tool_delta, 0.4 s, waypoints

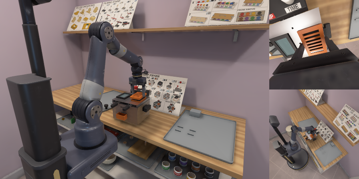R 26 369 1029, 6 100 0, 86 -5 -52, 73. Base. Camera 563, 0 31 95, 100 0 0

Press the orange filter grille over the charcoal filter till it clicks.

R499499508500500500490 B500500500
